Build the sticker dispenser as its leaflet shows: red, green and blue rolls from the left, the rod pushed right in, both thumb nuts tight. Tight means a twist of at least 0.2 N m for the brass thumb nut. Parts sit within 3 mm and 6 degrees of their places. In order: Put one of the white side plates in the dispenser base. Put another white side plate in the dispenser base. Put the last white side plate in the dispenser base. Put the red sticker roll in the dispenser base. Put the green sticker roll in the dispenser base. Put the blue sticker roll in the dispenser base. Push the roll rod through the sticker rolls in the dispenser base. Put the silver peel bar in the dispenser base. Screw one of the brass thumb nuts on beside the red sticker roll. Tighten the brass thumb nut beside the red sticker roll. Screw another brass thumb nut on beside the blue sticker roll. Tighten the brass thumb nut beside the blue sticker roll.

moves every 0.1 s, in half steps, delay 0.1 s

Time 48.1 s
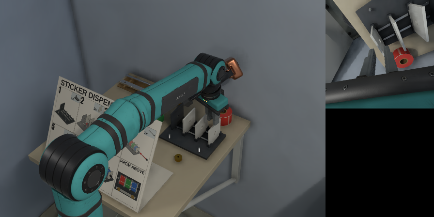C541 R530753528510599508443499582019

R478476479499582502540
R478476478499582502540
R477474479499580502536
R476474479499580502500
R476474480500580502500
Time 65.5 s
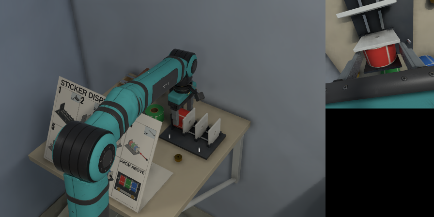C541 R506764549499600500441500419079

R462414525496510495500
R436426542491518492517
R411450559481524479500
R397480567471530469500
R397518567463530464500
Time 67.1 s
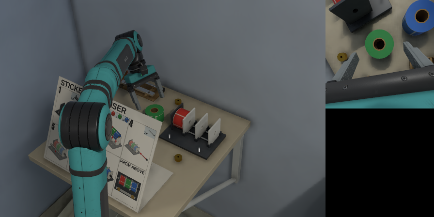C541 R477764568528588463420500440096

hold
R504498497
hold
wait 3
R505504493
R508514487
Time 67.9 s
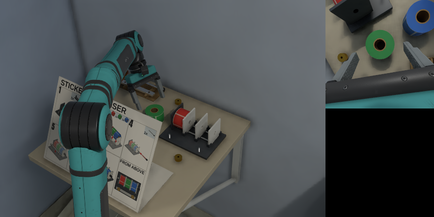C541 R477764567528588463420500440096

R515532480
R517544476
R517546476
R512536481
R508520487
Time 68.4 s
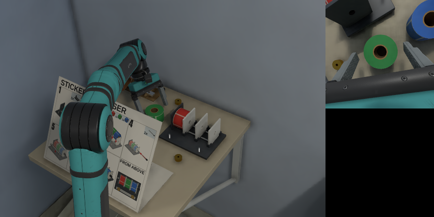C541 R480772564528588463420500440096

hold
hold
R500498498
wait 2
R500498498500500500460
R500498498500500500460
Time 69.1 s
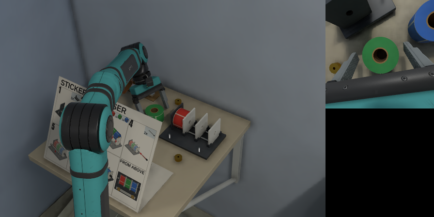C541 R481774563528588463420500440096

R500498498500500500460
R500498498500500500490
R500498498500500500490
R500498498500500500490
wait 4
R500486498
R500474498
R500450498504500502500
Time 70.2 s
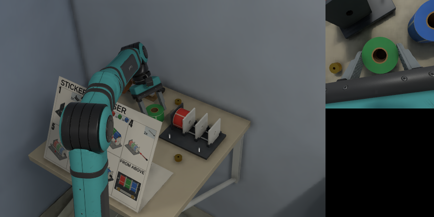C541 R481773563528588462420500440069

R498426500507500505500
R498398504513500510500
R498380502518500515500
R507376483527500520500
R518384457532498526500
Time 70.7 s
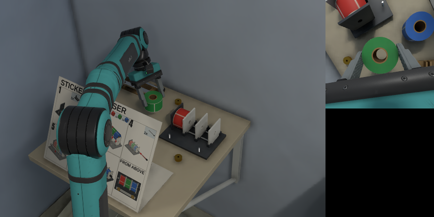C541 R480756564523592469420500439069

R535418420534498529500
R550456390536496527500
R559486371534496528500
R562496363535496528500
R561496364535496528500
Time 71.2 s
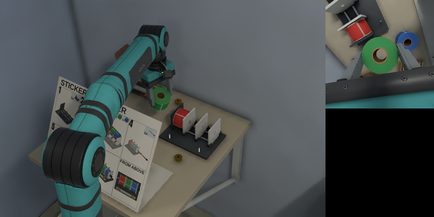C541 R489744545503600494422499437069

R560496363534496528500
R560496363533496526500
R561496363533496526500
R560496366533498525500
R558496370531498525500
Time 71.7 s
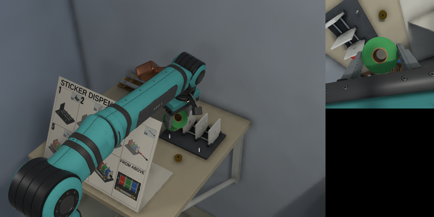C541 R502743517483597519424499435069

R554500376530498525500
R552508382530496526500
R540536403534496529500
R523578437538498536500
R508612471539498537500
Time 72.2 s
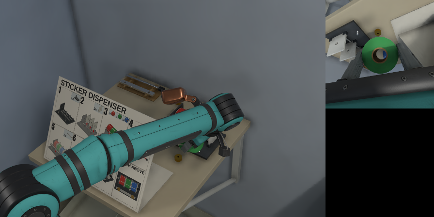C541 R512746493464584540426501433069

R498626492537500537500
R496612501534500533500
R494588501531500529500
R496560500528500524500
R496538500523500521500
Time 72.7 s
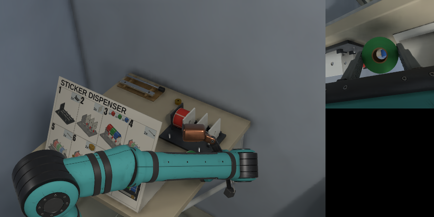C541 R512769492446560559426500433069

R498522500514500514500
R498510500508500508500
hold
hold
hold
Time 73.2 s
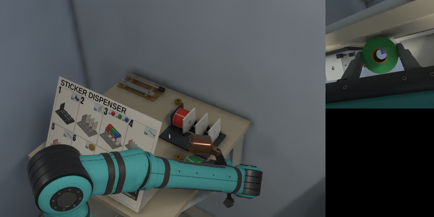C541 R512773492442550564426500433069

hold
hold
R496498500
R494498500
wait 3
R498498500500500500510
hold
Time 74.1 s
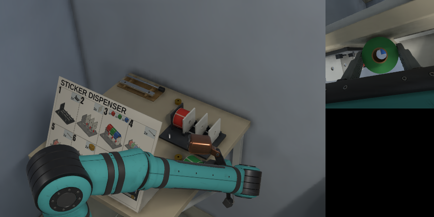C541 R512773492442550564426500433069

hold
R498498498
hold
hold
hold
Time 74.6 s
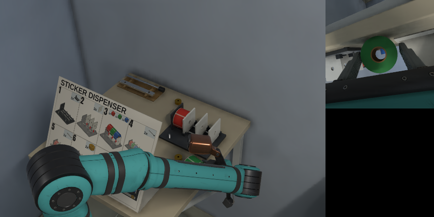C541 R512773492442550564426500433079

R496498502496500496500
R494500504490500490500
R490502508478500478500
R486504510466500468500
R484504510457500461500
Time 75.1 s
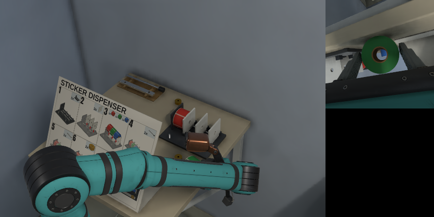C541 R511774493444556561426500433079

R488504509454500456500
R494502504452500454500
R500502498452500454500
R503500495450500455500
R504500493453500455500
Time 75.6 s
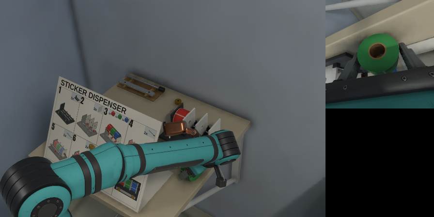C541 R509775495465586537426499433079

R506498494454500455500
R506496493457500458500
R504496495466500466500
R502498496475500476500
hold
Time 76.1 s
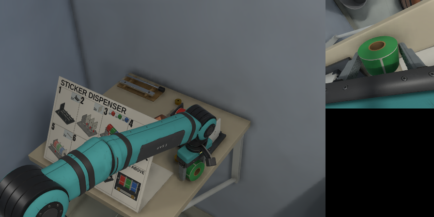C541 R511776493494600506426500433079

hold
R499498499499500499500
hold
hold
R499498499500500500460
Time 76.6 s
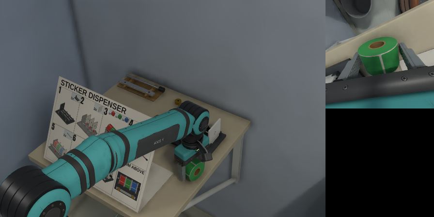C541 R511776493500600500426500433079

R499496499500500500460
R499496499500500500460
R499498499500500500490
R499498499500500500490
R500498497500500500490
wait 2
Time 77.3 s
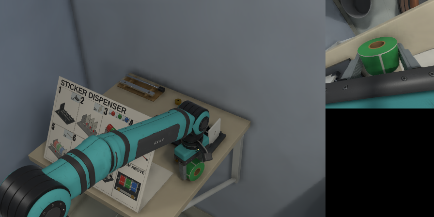C541 R511776493499600500426500433069

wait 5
R500496500
hold
hold
R499486499
R499474501
R502456515500498500500
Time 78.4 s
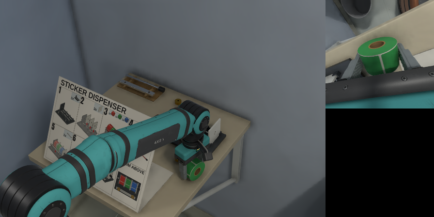C541 R511775493499600500426500433069

R503442535500494500500
R507428566500492500500
R510418594500488500500
R513410614500486500500
R514408626500484500500
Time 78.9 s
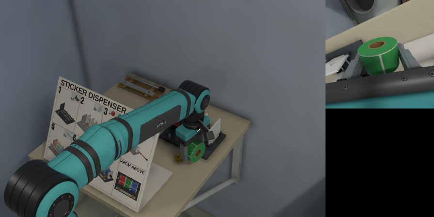C541 R512762505500600500429499429069

R513416633500484500500
R514434638501484499500
R513468628503484500500
R510500610503486500500
R505516579
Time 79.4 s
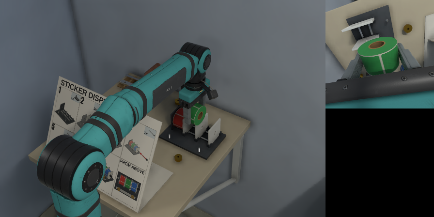C541 R515749532500600500438500422069

R502518552500494500500
R500510527
hold
hold
R499498498
